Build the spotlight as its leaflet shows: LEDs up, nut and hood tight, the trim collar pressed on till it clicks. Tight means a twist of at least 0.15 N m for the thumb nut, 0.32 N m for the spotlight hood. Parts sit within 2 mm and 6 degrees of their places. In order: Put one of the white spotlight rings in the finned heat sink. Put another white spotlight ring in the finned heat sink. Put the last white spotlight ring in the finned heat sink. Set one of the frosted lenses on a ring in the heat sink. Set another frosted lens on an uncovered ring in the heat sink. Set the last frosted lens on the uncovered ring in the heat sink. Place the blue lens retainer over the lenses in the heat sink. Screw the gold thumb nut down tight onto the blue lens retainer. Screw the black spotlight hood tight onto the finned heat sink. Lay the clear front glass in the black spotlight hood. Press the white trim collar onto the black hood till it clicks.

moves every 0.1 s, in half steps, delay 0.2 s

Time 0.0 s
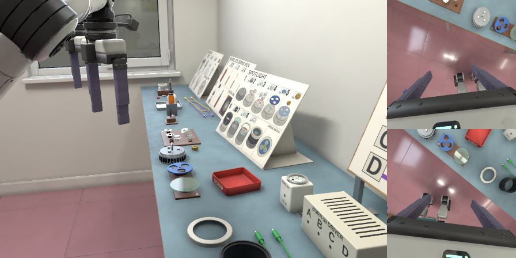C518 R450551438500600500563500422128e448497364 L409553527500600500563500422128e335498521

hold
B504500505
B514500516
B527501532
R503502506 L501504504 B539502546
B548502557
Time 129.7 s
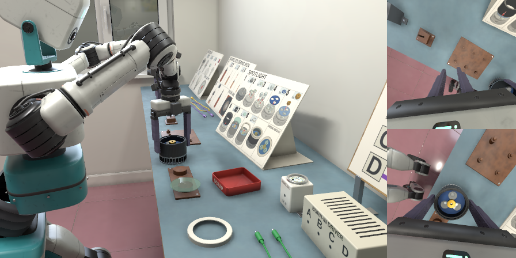C518 R480604520500600500584500554106e476512449 L467584591500600500573500432034e393531594

R499462499
R500440494500498500500
R508448470500494500500
R516470441500488500500
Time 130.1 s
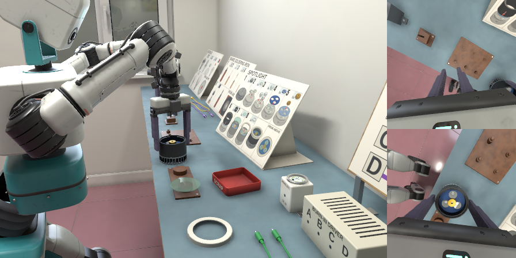C518 R480598520500600500586500552101e475508447 L467584591500600500573500432034e393531595

R522490416500482500500
R525502396499476501500
R527508389499474501500
R528508388499472501500
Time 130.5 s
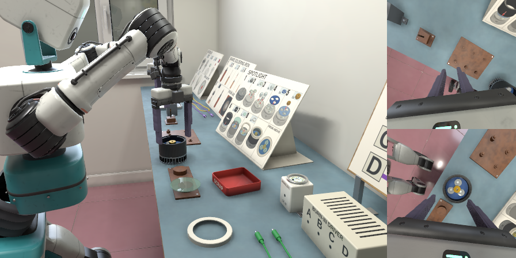C518 R484593502500600501578500563101e480503430 L467584591500600500573500432034e393531595

R528508388497472500500
R527508389499472499500
R525512393497474500500
R521516406499480501500
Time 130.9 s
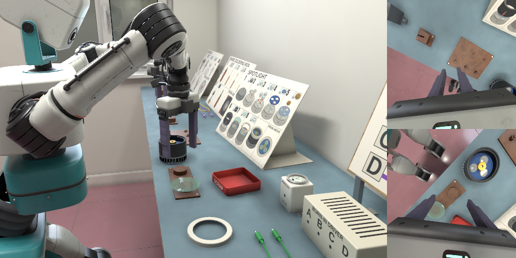C518 R490595478500600501562499578101e484504406 L467584591500600500573500432034e393531595

R512522434499488501500
R501526466497492500500
R497522489
R496516498
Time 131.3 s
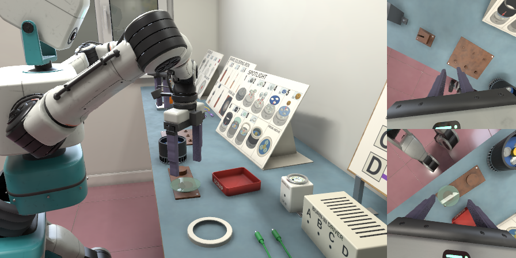C518 R493599463500600501553500585101e484508392 L467584591500600500573500432034e393531595

R496510501
R499506501
hold
R500502500
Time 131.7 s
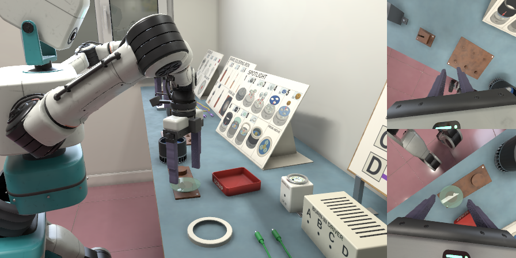C518 R492601462500600500553500585101e485508392 L467584591500600500573500432034e393531595

hold
hold
R500510500
R499520499
R499522499e501502504
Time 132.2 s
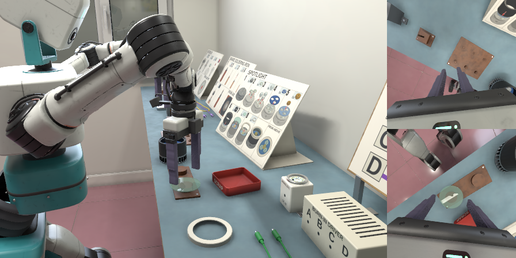C518 R492603463500600500553500585101e485509393 L467584591500600500573500432034e393531595

R500520500
R500516500
R500512500e509514497
R500508500e510518493
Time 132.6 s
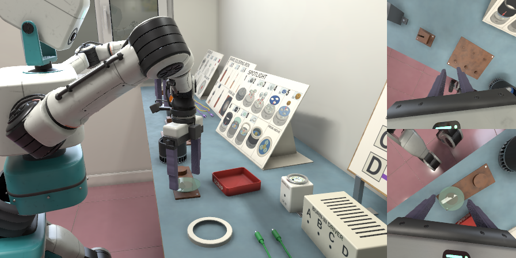C518 R492607462500600500553500585101e486510394 L467584591500600500573500432034e393531594

R500506500e507516493
R500504500e504510496
hold
hold
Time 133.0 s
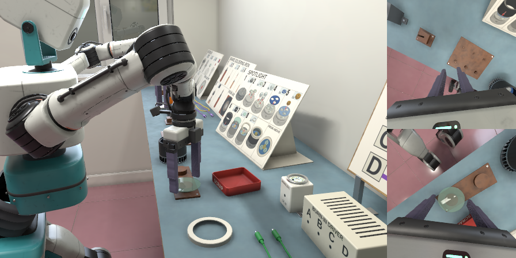C518 R492609462500600500553500585101e487513393 L467584591500600500573500432034e393531594

R500500500500500500480
hold
hold
hold
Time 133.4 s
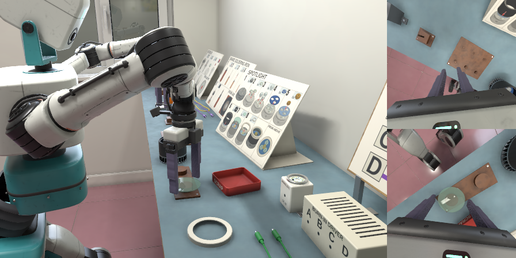C518 R492609462500600500553500585091e488513393 L467584591500600500573500432034e393531594

hold
hold
R500486500500500500495
R500468503
R497440514
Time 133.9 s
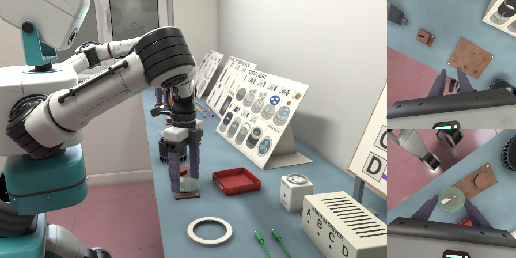C518 R492606462500600500553500585085e487513393 L467584591500600500573500432034e393531594

R494422528
R490424559
R485440586
R482464606
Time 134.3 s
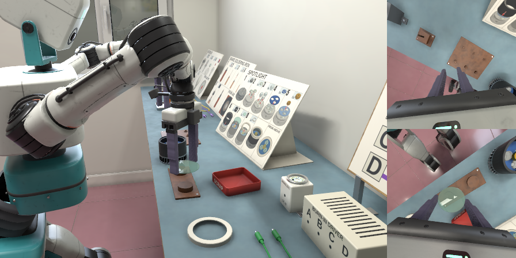C518 R490591472500600500553501585085e485507397 L467584591500600500573500432034e393531594

R479484614
R477496618e489498613
R479500620
R479502617
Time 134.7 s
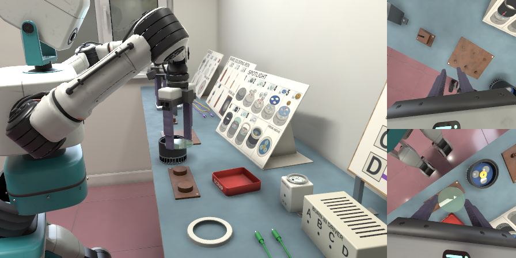C518 R486587494499600499553501585085e483505421 L467584591500600500573500432034e393531594

R480504607
R484510582
R487518551
R494520525
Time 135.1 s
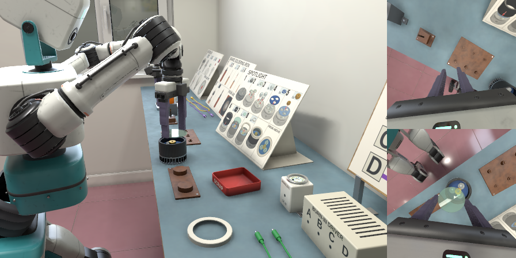C518 R481589518499600499553501585085e478509443 L467584591500600500573500432034e393531595

R496516510
R497510503
R500506500
R500504500
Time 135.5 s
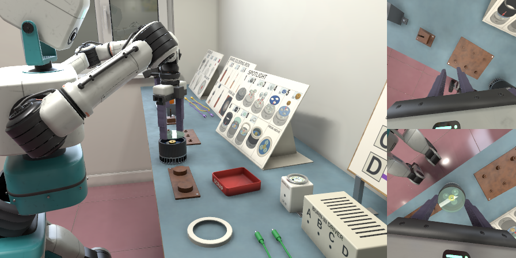C518 R480592520500600500553500585085e478511446 L467584591500600500573500432034e393531594

hold
hold
hold
R503506500
R503512500
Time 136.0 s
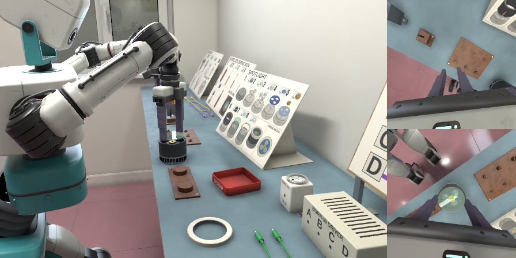C518 R480592520500600500553500585085e478512446 L467584591500600500573500432034e393531594

R501514499
R501512499
R500508500
R500506500
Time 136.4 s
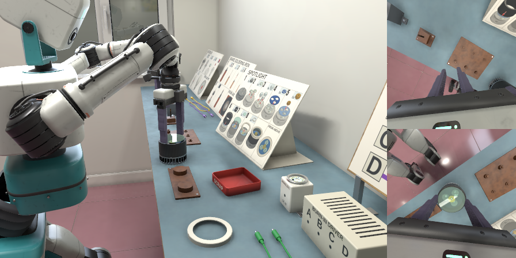C518 R480595520500600500553500585085e478513447 L467584591500600500573500432034e393531594

hold
R500504500500500500500
hold
hold
hold
R500500500
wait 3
R500500500500500500510
R500500500500500500508
hold
hold
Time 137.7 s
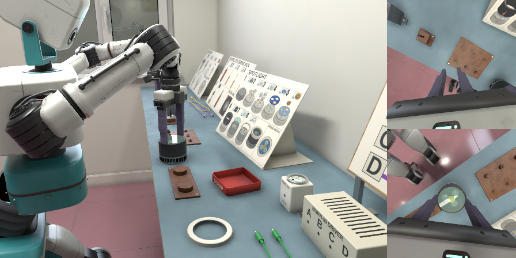C518 R480595520500600500553500585085e478513447 L467584591500600500573500432034e393531594

hold
hold
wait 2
R500488497500500500525
R503476489
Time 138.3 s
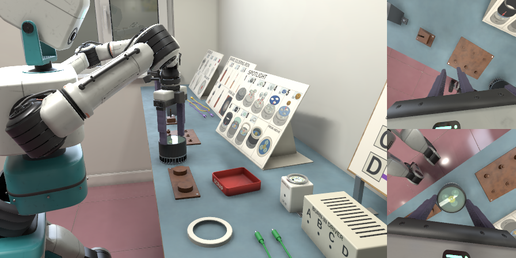C518 R480595520500600500553500585093e478513447 L467584591500600500573500432034e393531594

R511470459
R522472427
R531482402
R534494388
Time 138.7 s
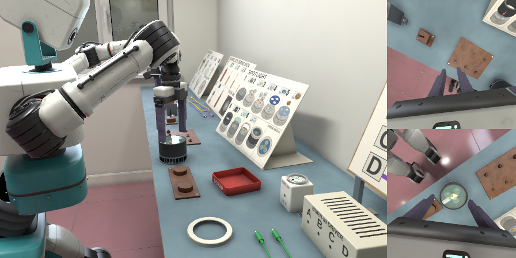C518 R482590514500600500553500585118e481508437 L467584591500600500573500432034e393531595

R534500382
R534500382
R534500382
R534500382
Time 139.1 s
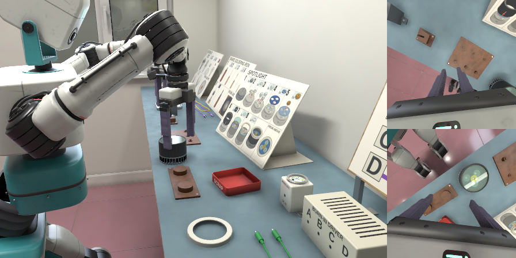C518 R490589486500600501553499585118e485506412 L467584591500600500573500432034e393531595

R534500382e489510392
R537502382e481514396
R534502382
R534500382
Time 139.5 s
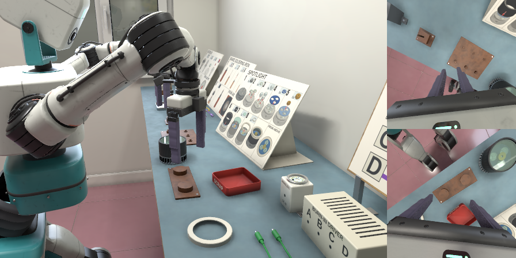C518 R497589463500600501553499585118e483508387 L467584591500600500573500432034e393531595

R537500382
R537502382e468556409
R534506382e464562416
R528514385
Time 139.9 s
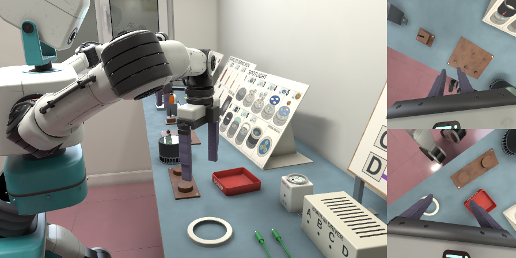C518 R506589434500600501553499585118e476518364 L467584591500600500573500432034e393531595

R518536403
R506558428e474562456
R495560460
R489552486
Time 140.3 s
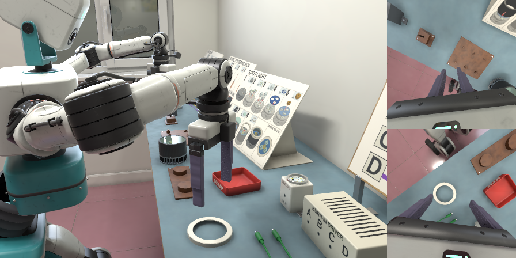C518 R510595415500600501553499585118e468533350 L467584591500600500573500432034e393531594

R490534501
R494520503
R496512501
R497508500e500512497
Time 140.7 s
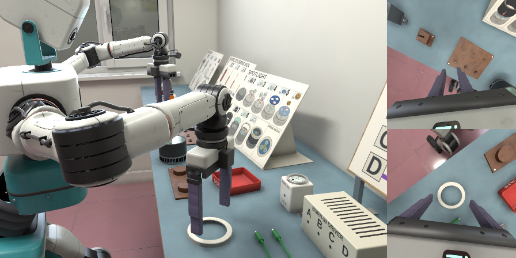C518 R508604412500600500553500585118e467536349 L467584591500600500573500432034e393531595

hold
hold
hold
R499510501
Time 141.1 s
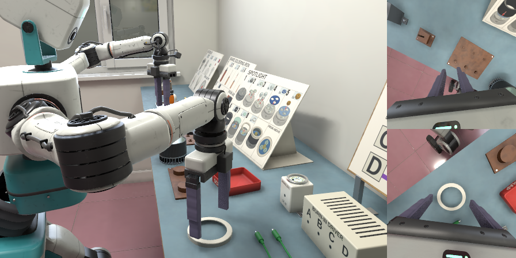C518 R507606412500600500553500585118e467538348 L467584591500600500573500432034e393530595

R497522500
R497526500
R500522500
R500518500
